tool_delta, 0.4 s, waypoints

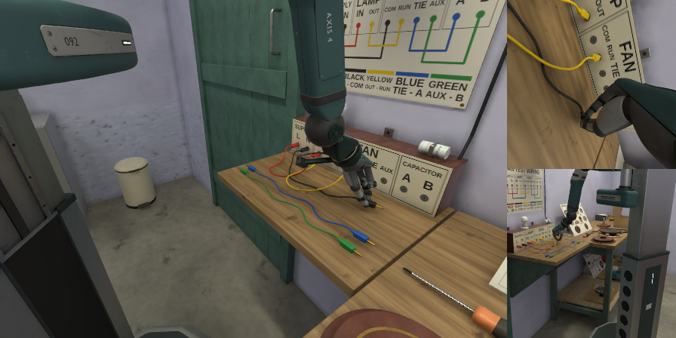R 265 339 490, 32 90 -29, 67 1 75, 0, tips 15 37 124, 16 59 126, 7 44 68. Base. Camera 368, -1 45 89, 100 2 0

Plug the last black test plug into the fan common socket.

R512512464503491473500t501508498i502492498m500500496 B500500500
